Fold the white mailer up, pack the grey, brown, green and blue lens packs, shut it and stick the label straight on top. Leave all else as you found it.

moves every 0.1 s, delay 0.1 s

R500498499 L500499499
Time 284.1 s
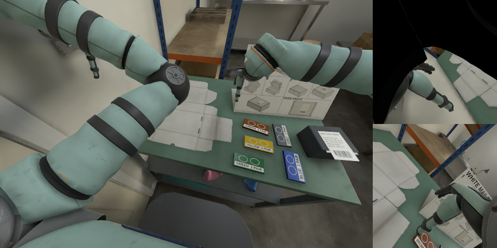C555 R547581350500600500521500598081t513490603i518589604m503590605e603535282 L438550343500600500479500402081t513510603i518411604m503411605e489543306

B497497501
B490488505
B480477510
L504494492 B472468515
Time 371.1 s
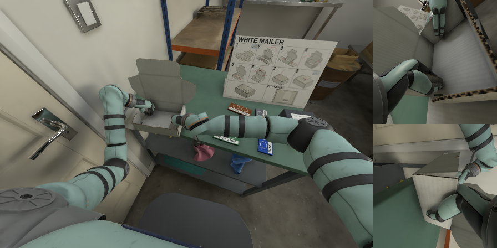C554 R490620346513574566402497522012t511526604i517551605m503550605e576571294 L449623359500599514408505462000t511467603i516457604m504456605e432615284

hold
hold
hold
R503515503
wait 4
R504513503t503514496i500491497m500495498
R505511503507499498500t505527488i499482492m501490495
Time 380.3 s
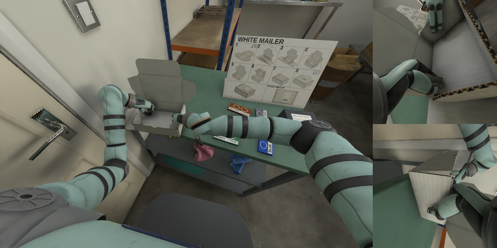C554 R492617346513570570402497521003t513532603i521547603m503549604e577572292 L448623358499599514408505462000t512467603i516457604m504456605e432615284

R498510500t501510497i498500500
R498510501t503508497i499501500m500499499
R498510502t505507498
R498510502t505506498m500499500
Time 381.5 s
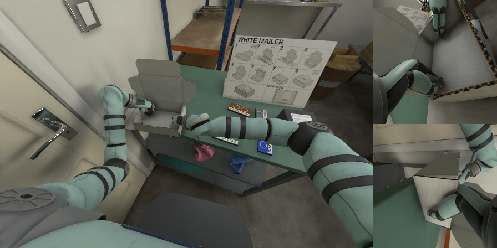C554 R491620345513573567402497522008t509529604i518550604m503549605e577574293 L449623358499599514408505462000t512467603i516457604m504456605e432615284

hold
R499501502500500500500m500501500 L499501502500500500500
hold
Rt503507498i500499500m500499500
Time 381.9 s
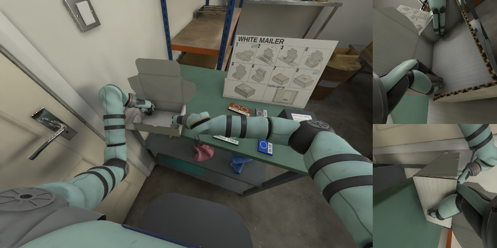C555 R491620345513575565403498522008t511529604i518550604m503550605e577572292 L449622358499599514408505462000t512467603i516457604m504456605e432615283

hold
hold
R499498499503500499500t502506498
R499494499504499499500t502501499i500503501m500502500
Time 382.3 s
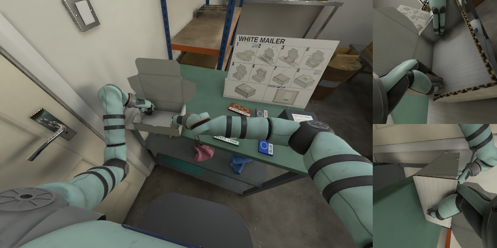C555 R491620344514574566403498522008t512529604i518549604m503550605e577573291 L449622358499599514408505462000t512467603i516457604m504456605e432615283

R500492498504499500500t501495500i500507501m500507500
R500492498504500500500t500492500i500509501m500509500
R500495499t499491501
R500498499t500494500
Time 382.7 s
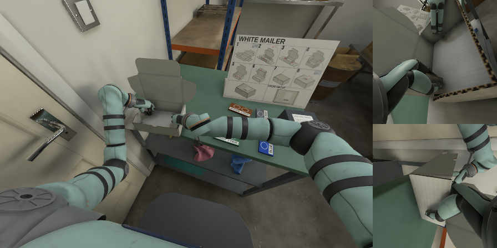C555 R491617344514570570402497522020t513524604i518557605m503557605e578573291 L449622357500599514408505462000t512467603i516457604m504456605e432615282

hold
hold
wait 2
R501499498
R502499498
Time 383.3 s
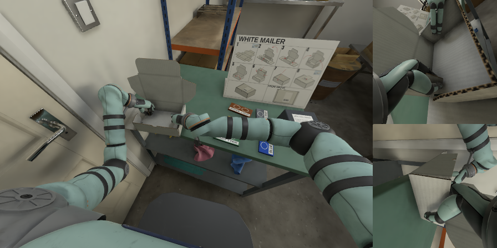C555 R491617344514570570402497522026t513520604i518559605m503559605e578573291 L449622357500599514408505462000t512467603i516457604m504456605e432615282

hold
hold
hold
L500498499
hold
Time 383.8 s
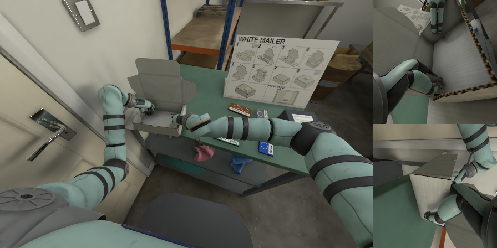C555 R492617344514570570402497522026t513520604i518559605m503559605e578573290 L449622357500599514408505462000t512467603i516457604m504456605e432615282

hold
hold
hold
R501501498t500503500i500498500m500497500 Lt502488496i500508497m500504498
R501502499t500504500i500496500m500496500 L501497499t500496499i500502499m500501499
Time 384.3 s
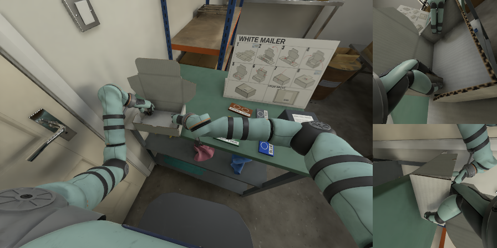C555 R492617344514570570402497522026t513520604i518559605m503559605e578573290 L449622357500599514408505462000t512467603i516457604m504456605e432615282

R500501499t500504500m500496500 L500486499t500501500i500499500m500499500
Rt500504500i500496500m500496500 L500473499t500501500i500499500m500499500
Rt500503500i500496500m500496500 L500467499499499501500t500502500i500498500m500498500e488487515
Rt500503500i500496500m500496500 L500465499499498500500t500502500i500498500m500498500e488486516
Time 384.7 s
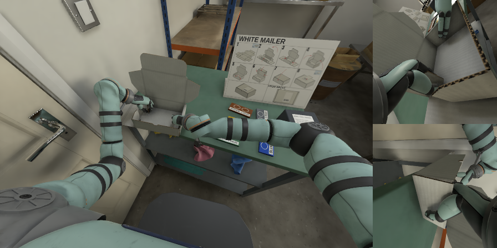C555 R492618344514570570402497522017t513524604i518554605m503554605e578574290 L449615357499599514408504462002t512469604i516455605m504454606e429613284

Rt500498500i500496500m500495500 L498466498500494498500t500506500i500493500m500492500e487488512
Ri500496500m500495500 L495468496501489496500t501514500i501487501m500486500e488492506
Ri500496500m500495500 L492475494501482494500t501515500i501485500m500486499e494500497
Ri500496500m500495500 L490484492501477492500t501509500i501489500m500490500e502508490
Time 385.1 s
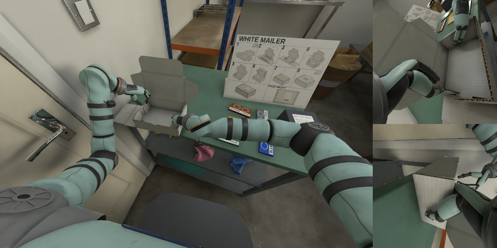C555 R492618344514570570402497522013t513524604i518549605m503548605e578574290 L447601356501599514414508450020t512478604i516446605m504444606e423608289

Ri500496500m500495500 L490489491502475491500i501494500e507512486
Ri500495500m500495500 L490492491502475491500e509513485
Ri500495500 L490492491502475492500e510512486
Rt500505499i500498499m500499499 L491492492502476492500e511510488
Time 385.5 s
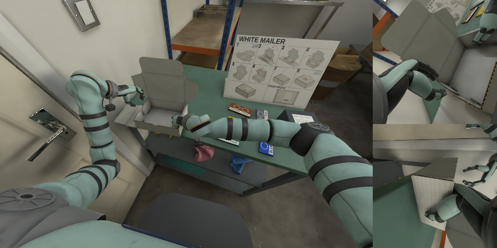C555 R492618344514570570402497522009t513522604i518545605m503544606e578574290 L442597353508598518441520422034t513484604i517438605m504437605e425613283

Rt501513497i500495497m500497498 L494495494501485495500e508506493
Rt502519494i499492495m501495497
Rt501518494i499491495m501494496
Rt501517494i499490495m501493496
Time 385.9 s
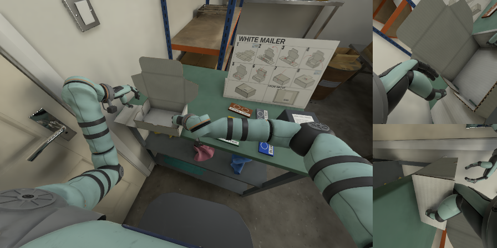C555 R492618344514570570402497522005t513526604i517543604m504543605e578574290 L440595352511597522458524413034t513484604i518438605m504437605e427616279

Rt501517495 L501498499
hold
Ri499490496 L501497498
R501497498 L502497497
hold
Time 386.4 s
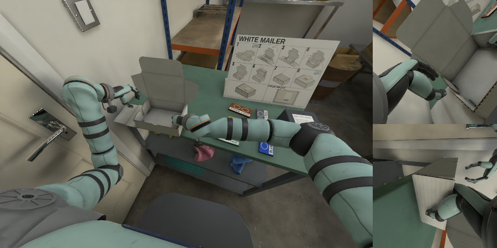C555 R492618344514570570402497522004t513526604i517543604m504543605e578574290 L440595351511597521457524413034t513484604i518438605m504437605e427616280

R501498499
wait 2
B500499500
B501491504
L501497499 B503478509
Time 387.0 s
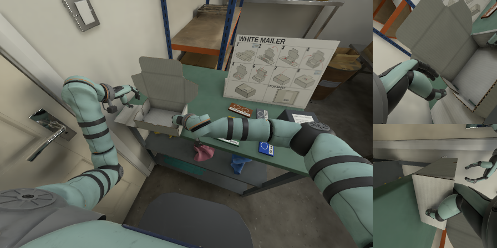C555 R492617344514570570402498522004t513526604i517543605m504543605e579574290 L440595351511597521457524413034t513484604i518438605m504437605e427616279

B506464514
B508453518
B508446521
B509444522
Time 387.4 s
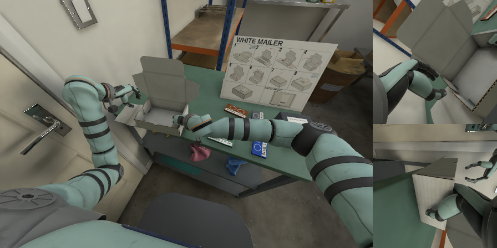C555 R493617344514570570402498522004t513526604i517543605m504543605e581574290 L442595351511597521457524413034t513484604i518438605m504437605e429615280

B509445522
B508451520
B506461516
B504473510
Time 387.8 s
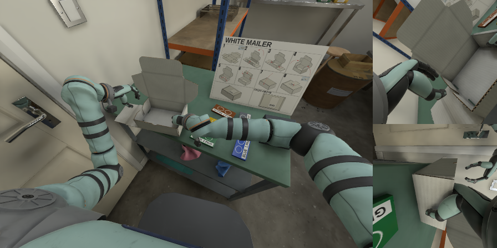C555 R491617344514570570402497522004t513526604i517543605m504543605e577574290 L440594351510597521457524413034t513484604i518438605m504437605e426616280

B502487505
hold
hold
hold
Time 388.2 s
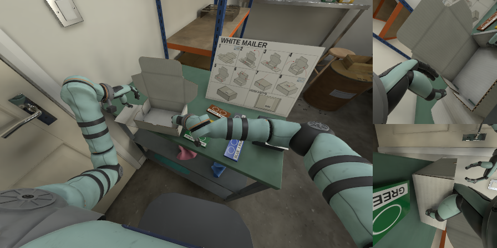C555 R491617344514570570402497522004t513526604i517543605m504543605e577574290 L439594351510597521457524413034t513484604i518438605m504437605e426616280

hold
hold
Le492499499
Le470495493
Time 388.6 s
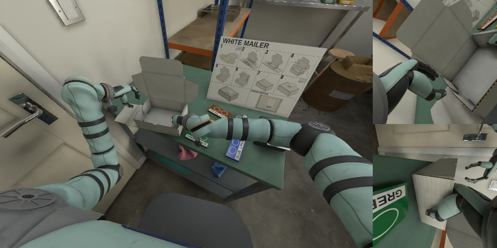C555 R492617344514570570402497522004t513526604i517543605m504543605e578574290 L440595351511597521457524413034t513484604i518438605m504437605e427616280

Le453489489
Le448482489
Le449477489
Le451472490
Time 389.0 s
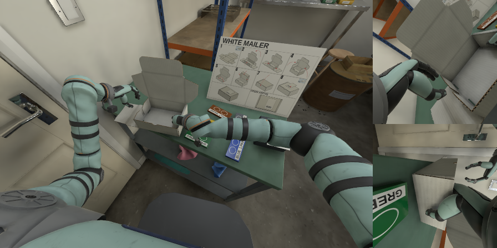C555 R492617344514570570402498522004t513526604i517543605m504543605e579574290 L440595351510597521457524413034t513484604i518438605m504437605e409611276

Le455467491
Le459463492
Le463459494
Le471463496
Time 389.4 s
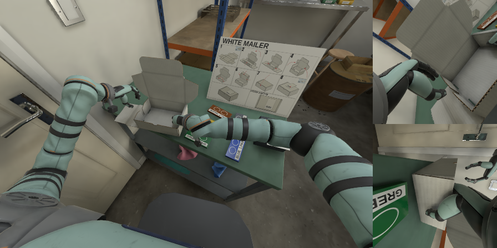C555 R492618344514570570402497522004t513526604i517543605m504543605e579574290 L441595351510597521457524413034t513484604i518438605m504437605e389596272

hold
L500498499
hold
hold
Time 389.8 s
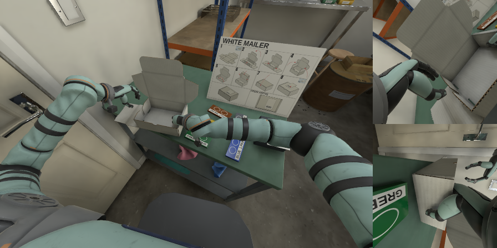C555 R492617344514570570402497522004t513526604i517543605m504543605e579574290 L441595351511597521457524413034t513484604i518438605m504437605e382586270

Ri500491496
Rt501508498i500496499m500497499
Rt500499500i499500500m500501500
Ri499501500
Rt500498500i499501500m500501500
Rt500498500i500502500m500502500
Rt500497500i500503500m500503500
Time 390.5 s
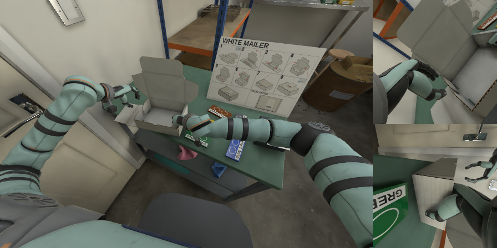C555 R492617344514570570402497522008t513524604i517545605m504545606e579574290 L440595351511597521457524413034t513484604i518438605m504437605e382587270

Rt500492500i500512500m500513500
Rt500488500i500517500m500517500
Rt500484500i500521500m500520500
Rt499483500i501520500m499518500
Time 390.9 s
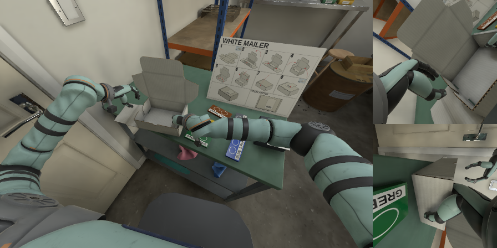C555 R492617344514570570402497522026t513517604i517555605m504556606e579574290 L440595351511597521457524413034t513484604i518438605m504437605e382587270

Rt499482500i501519500m499519500
Rt500482499i500518500m499519500
Ri500515498m500517499
hold
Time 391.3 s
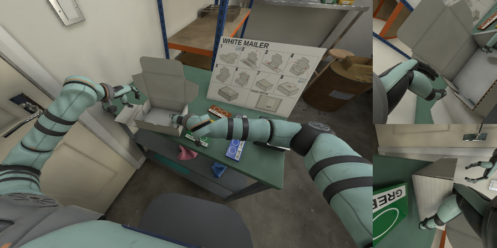C555 R492617344514570570402497522072t512496605i518580606m503579606e579574290 L440595351511597521457524413034t513484604i518438605m504437605e382587270

hold
hold
hold
hold
R501489499500501500500
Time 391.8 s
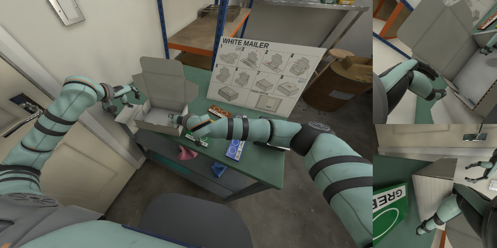C555 R492617344514570570402497522081t513490603i518586605m504590605e579574290 L440595351511597521457524413034t513484604i518438605m504437605e382587270

R503475500500503500500
R501468501497506502500
R497467502493510505500
R492473502489515508500
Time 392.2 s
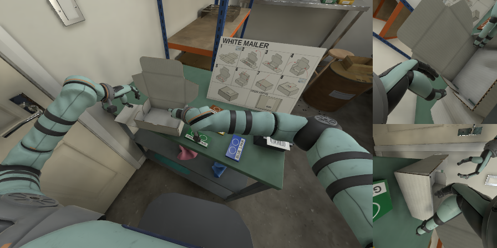C555 R492607344517573566404496529081t513489603i518586605m504590605e579569292 L440595351511597521457524413034t513484604i518438605m504437605e381587270

R487483503485519512500
R484489503482520514500
R483492503482520515500
R484494502482520515500e477498503
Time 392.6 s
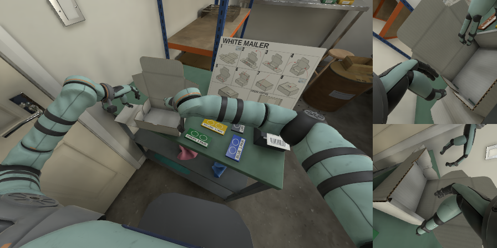C555 R486601345517590541418490556081t513489603i518586605m504590605e570567294 L440595351511597521457524413034t513484604i518438605m504437605e382587270

R485496502482520515500
R485502502483519514500
R486511502484518513500
R491520501489513510500
